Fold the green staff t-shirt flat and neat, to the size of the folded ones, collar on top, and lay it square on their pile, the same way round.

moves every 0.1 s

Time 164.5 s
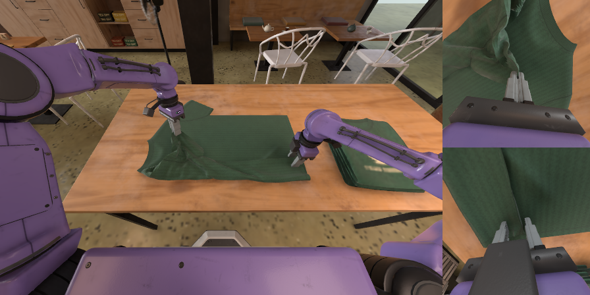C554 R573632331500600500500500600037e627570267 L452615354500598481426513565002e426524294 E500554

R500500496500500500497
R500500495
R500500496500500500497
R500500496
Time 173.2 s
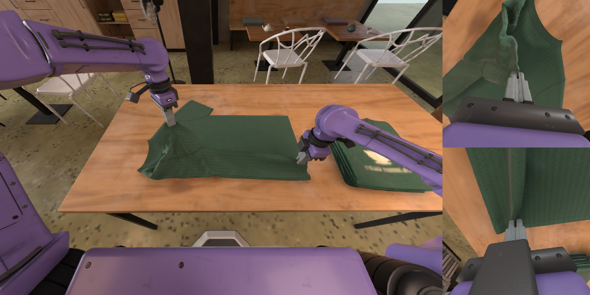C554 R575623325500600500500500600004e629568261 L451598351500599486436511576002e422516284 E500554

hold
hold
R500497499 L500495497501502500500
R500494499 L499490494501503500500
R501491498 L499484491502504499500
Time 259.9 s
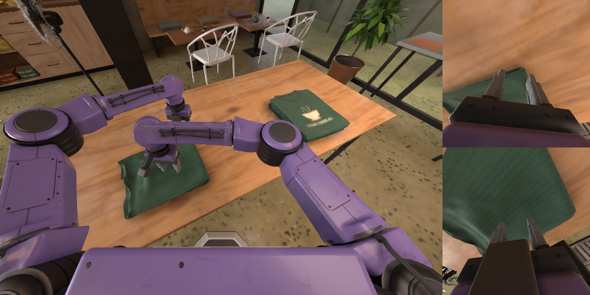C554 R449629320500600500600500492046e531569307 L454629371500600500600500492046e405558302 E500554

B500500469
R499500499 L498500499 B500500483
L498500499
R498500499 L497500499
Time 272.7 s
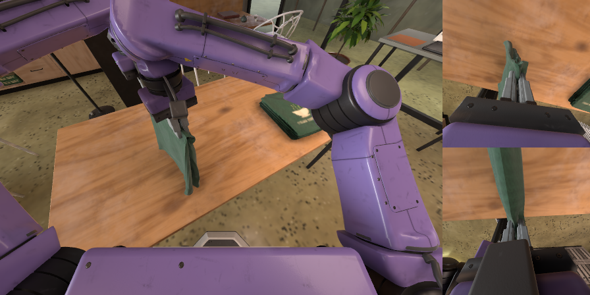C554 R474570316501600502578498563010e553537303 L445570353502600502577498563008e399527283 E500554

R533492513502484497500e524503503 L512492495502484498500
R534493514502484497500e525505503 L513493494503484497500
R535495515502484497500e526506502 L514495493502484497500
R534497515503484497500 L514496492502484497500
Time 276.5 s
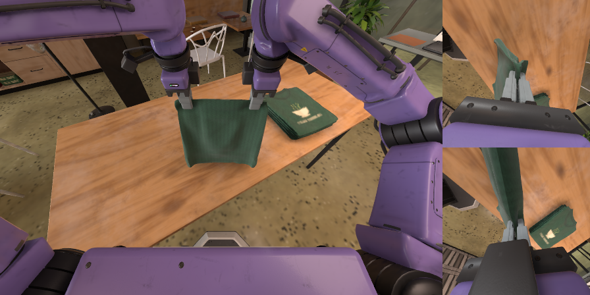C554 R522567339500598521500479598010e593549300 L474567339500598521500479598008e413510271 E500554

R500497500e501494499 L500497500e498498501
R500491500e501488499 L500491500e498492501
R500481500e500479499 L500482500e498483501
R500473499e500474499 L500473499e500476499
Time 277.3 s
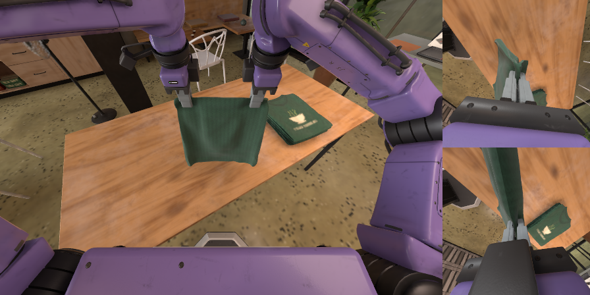C554 R522566339500598521500479598010e592548300 L474566339500598521500479598008e413511271 E500554

R500476500e500476501 L500476500e499474500
R500482500e501481501 L500482500e499476501
hold
hold
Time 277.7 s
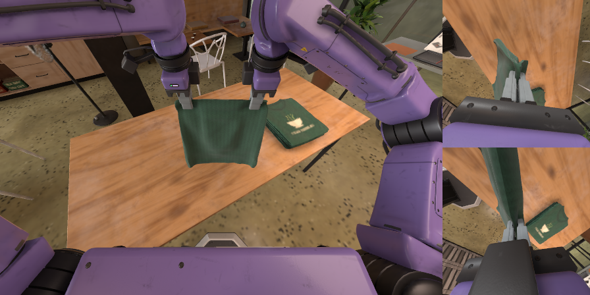C554 R522567339500598521500479598010e593549300 L474567340500598521500479598008e413510271 E500554

hold
hold
hold
hold
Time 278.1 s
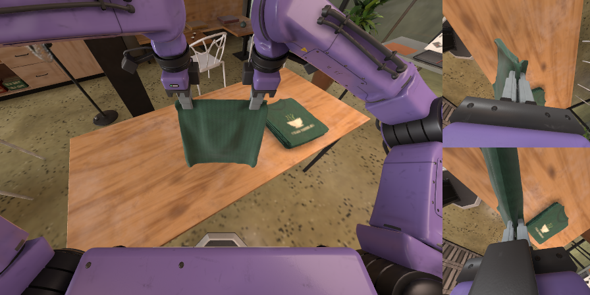C554 R522568339500598521500479598010e593549300 L474568339500598521500479598008e413510271 E500554

hold
B500500497
B500500491
B501500482
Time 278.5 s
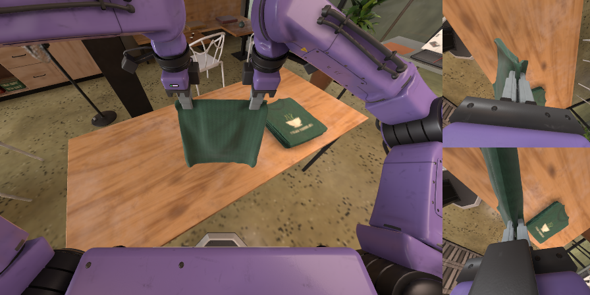C554 R522567339500598521500479598010e593549301 L474568339500598521500479598008e413510271 E500554

B501500472
R502499500 B502500464
B502500456
R502499499 B502500448
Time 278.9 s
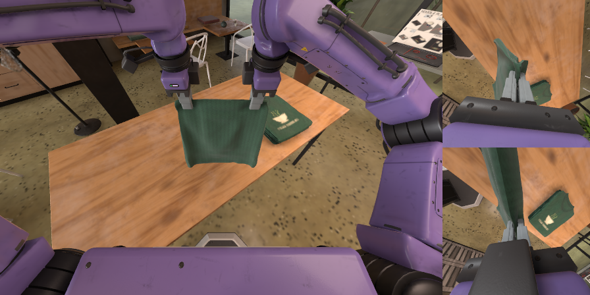C554 R522567339500598521500479598010e591549302 L474568339500598521500479598008e412510269 E500554

R501500499500500500500 L501499500 B502500441
B503500435
B503500429
L501500500 B503500423
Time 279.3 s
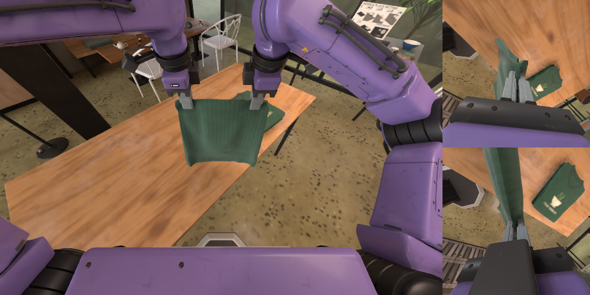C554 R522567339500598521500479598010e591549302 L475567340500598521500479598008e412510269 E500554

R501499500 B503500419
R501499499500501500500 B504500416
R501499499 L501499499500501500500 B504500413
B504500411
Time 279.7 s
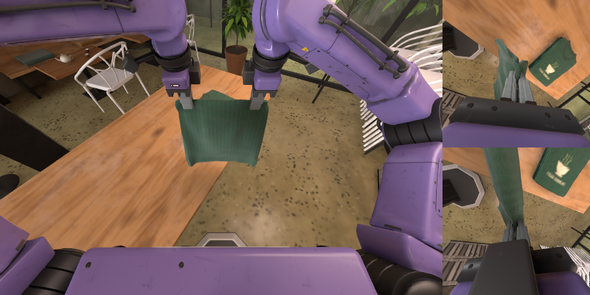C554 R522567339500598521500479598010e591548302 L475568340500598521500479598008e412510268 E500554

B504500410
B504500410
B504500411
B504500413
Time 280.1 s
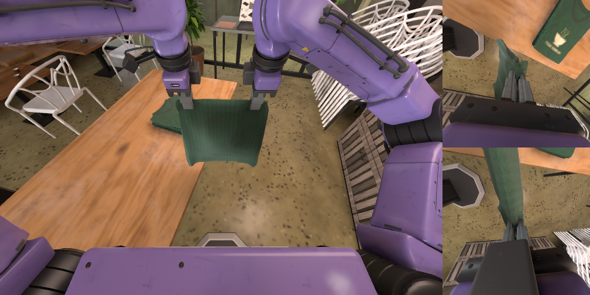C554 R522567339500598521500479598009e591548302 L475567340500598520500480598008e412510268 E500554

B504500415
B503500419
B503500424
B503500430
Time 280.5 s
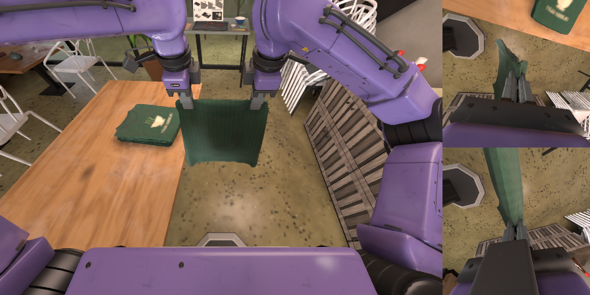C554 R522567339500598521500479598009e591549302 L475567340500598520500480598008e412510269 E500554

B503500435
B503500442
B502500449
L498500499 B502500457
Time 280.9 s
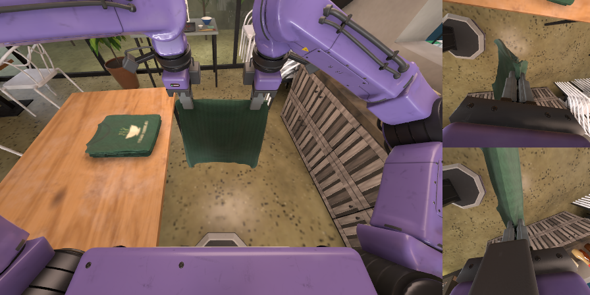C554 R522567339500598521500479598009e592549301 L475567339500598520500480598008e412510270 E500554

R499499500 B502500465
B502500474
R498500500 B501500483
R498500500 L498500500 B500500492
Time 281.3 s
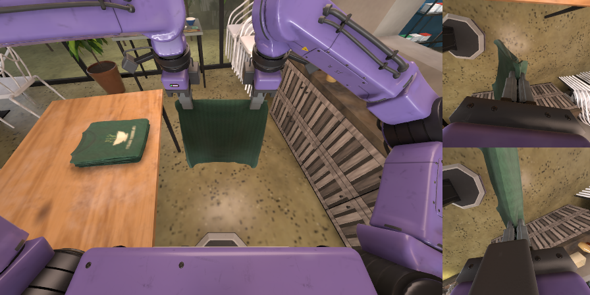C554 R522567339500598521500479598009e593548300 L474568339500598520500480598008e412510271 E500554

B503500498
B508500500
B516500501
B524500500
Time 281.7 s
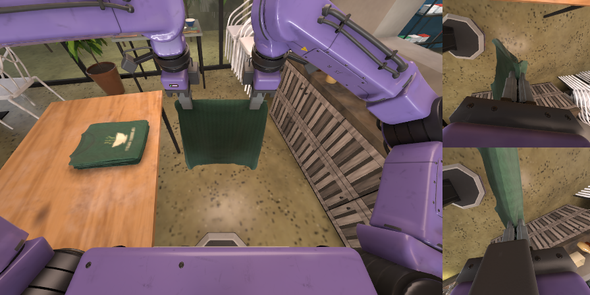C554 R522567340500598521500479598009e593548300 L474567340500598521500479598008e413510271 E500554

B532500499
B539500498
B545500499
B552500499
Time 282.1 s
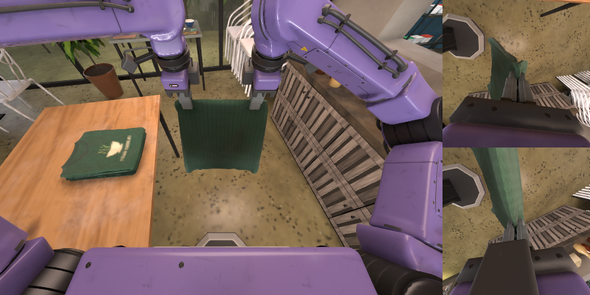C554 R522567339500598521500479598009e593548298 L474567339500598521500479598008e412510269 E500554

B557500499
L500500502 B563500499
B567500499
B571500499
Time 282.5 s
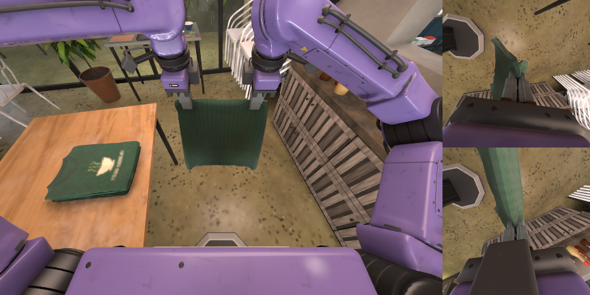C554 R522567339500598521500479598009e593548297 L474567340500598521500479598008e413510268 E500554

B573500499
B576500499
B577500499
B578500499
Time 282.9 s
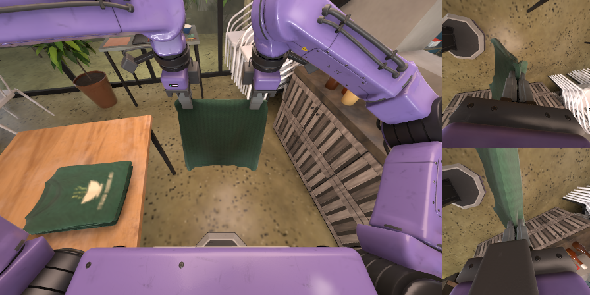C554 R522567339500598521500479598009e593548296 L474567340500598521500479598008e413510267 E500554

B578500499
B577500500
B575500500
B573500500
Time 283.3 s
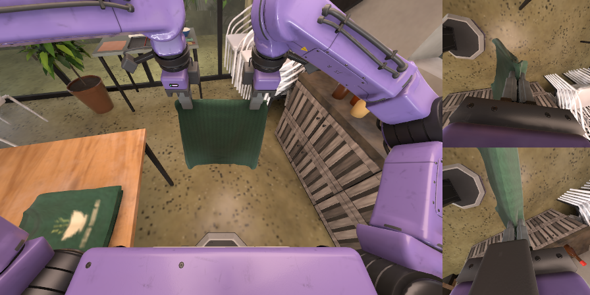C554 R522567339500598521500479598009e593548296 L474568339500598520500480598008e413510267 E500554

B570500499
B566500499
B561500499
B555500499
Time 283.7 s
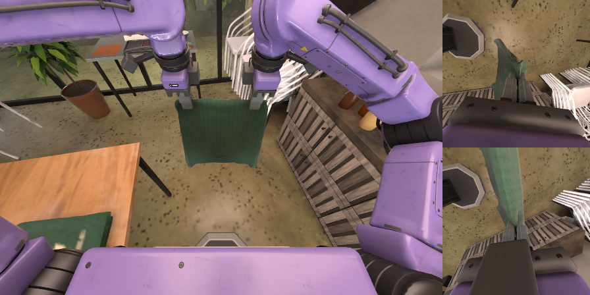C554 R522568339500598521500479598009e593548296 L474568339500598520500480598008e413510268 E500554

B549500500
B543500500
B537500500
B530500500
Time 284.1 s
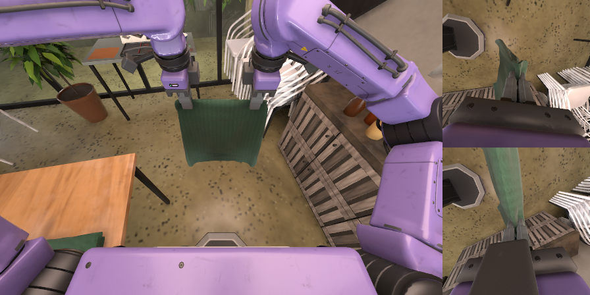C554 R522567339500598521500479598009e593548298 L474568339500598520500480598008e413510269 E500554

B522500500
B514500500
hold
B502500503
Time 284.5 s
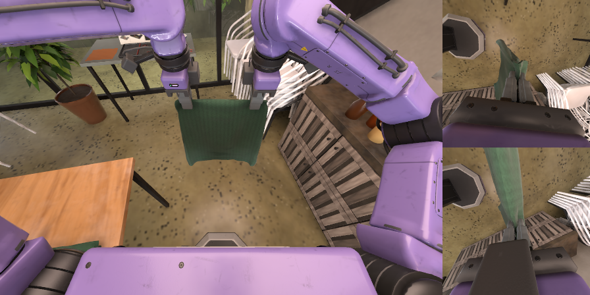C554 R522568339500598521500479598009e593548299 L474568339500598520500480598008e413510270 E500554

B501500509
B502500517
B503500524
R498501502 L498501501500500500500 B504500530
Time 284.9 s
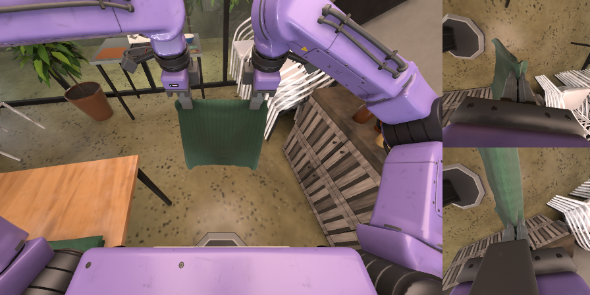C554 R522567339500598521500479598009e593548299 L474567339500598521500479598008e413510272 E500554

B505500536
B506500543
B507500549
R499499500500500500500 L499499500 B508500555
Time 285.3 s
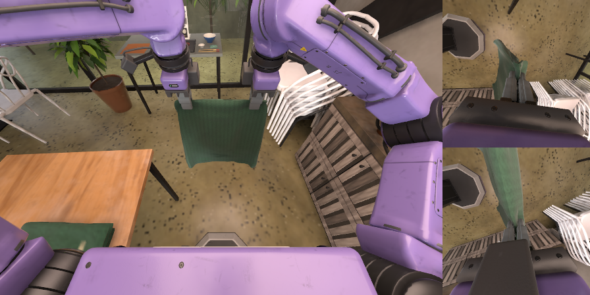C554 R521567339500598521501479598009e594548298 L474567339500598521500479598008e413510272 E500554

B509500560
B510500565
B510500570
L499500499 B510501575
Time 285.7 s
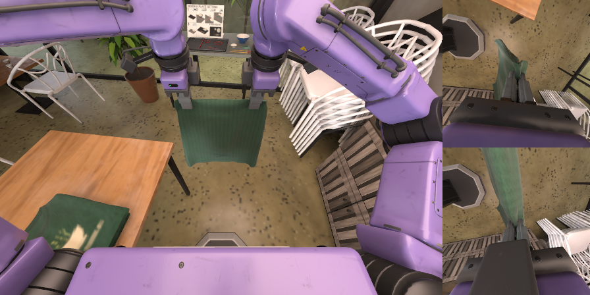C554 R521567339500598521501479598009e592548300 L474567339500598521500479598008e412510271 E500554

L499500499500499500500 B511501579
R499500499500499500500 B512501582
B513501584
B513501587
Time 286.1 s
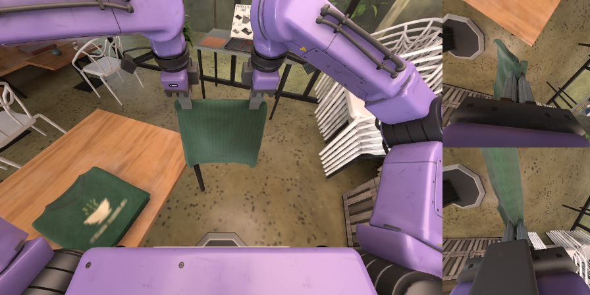C554 R521567340500598521500479598009e592549300 L474568339500598521500479598008e412510271 E500554

B513501589
R499499499 L499499499 B513501591
B513501592
B513501592
